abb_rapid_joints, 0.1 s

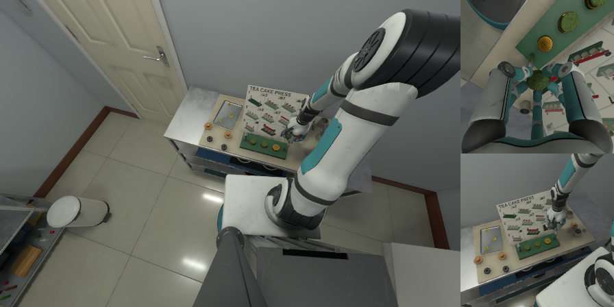R joints 17 25 127 -1 28 3, 450 -121 177, 0 -1 -100, 94 -34 0, 36, tips 0 -26 146, 25 -8 146, 16 21 147, -15 21 146, -24 -8 146. Torso joints 797. Base. Camera 1 190 920, 40 2 -91, 6 -100 0
MoveAbsJ [17.1,24.7,127.3,-0.7,27.8,3.5], vmax, fine, tool0;
g_MoveTo 35.9;
Set_thumb [0.0,-25.7,146.4];
Set_index [25.4,-8.2,146.3];
Set_middle [15.7,21.2,146.8];
Set_ring [-14.8,21.1,146.4];
Set_little [-24.2,-7.8,146.3];
Set_torso [796.8];
Set_base [0.0,0.0,0.0];

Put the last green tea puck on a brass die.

MoveAbsJ [12.5,26.8,129.1,0.3,24.2,11.2], vmax, fine, tool0;
g_MoveTo 21.2;
Set_thumb [0.0,-16.8,142.6];
Set_index [13.7,-4.3,141.3];
Set_middle [8.0,10.3,140.7];
Set_ring [-8.3,12.0,141.5];
Set_little [-13.2,-3.8,141.3];
Set_base [-0.1,-0.1,0.0];
